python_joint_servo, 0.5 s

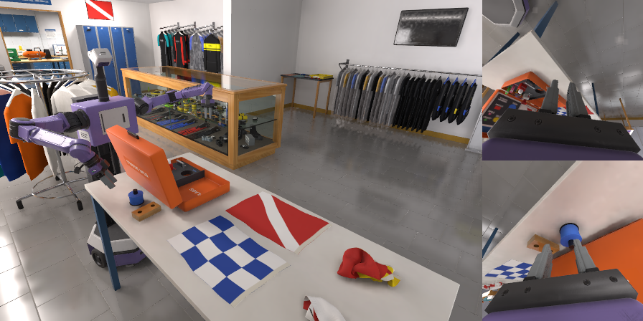R joints 124 70 48 92 -45 -65 -17, 573 -365 136, 33 35 -88, -72 69 0, 43. L joints 155 85 40 86 -30 -107 -17, 489 489 257, 28 -38 -88, 80 60 0, 20. Torso joints 725. Base. Camera 1672 -1017 776, -47 78 -41, 85 52 2
right.servo_j([2.156, 1.214, 0.844, 1.611, -0.787, -1.140, -0.298])
right.gripper.move(0.043)
left.servo_j([2.707, 1.484, 0.698, 1.501, -0.525, -1.862, -0.300])
left.gripper.move(0.020)
torso.move(0.725)
base.move(0.000, 0.000, 0.000)

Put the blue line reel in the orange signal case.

right.servo_j([1.988, 1.097, 0.931, 1.491, -0.615, -1.064, -0.605])
left.servo_j([2.706, 1.482, 0.697, 1.500, -0.524, -1.861, -0.301])
